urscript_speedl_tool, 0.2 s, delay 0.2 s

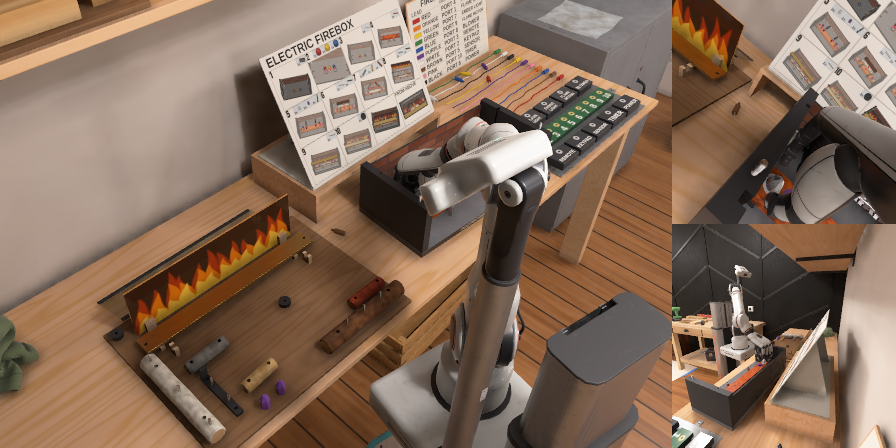R 196 1116 1273, -2 100 0, -77 -2 63, 25, tips 21 34 177, 22 99 178, 9 62 105, -14 56 92, -30 56 84. Base. Camera 1199, 0 68 73, 100 0 0

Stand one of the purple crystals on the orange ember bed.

speedl(in_tool([0.012, 0.007, -0.225, 0.00, 0.00, 0.00]), a=5)
rq_move(208)
set_thumb([0.000, 0.000, 0.000])
set_index([0.000, 0.000, 0.000])
set_middle([0.000, 0.000, 0.000])
set_ring([0.000, 0.000, 0.000])
set_little([0.000, 0.000, 0.000])
set_base([0.000, 0.000, 0.00])
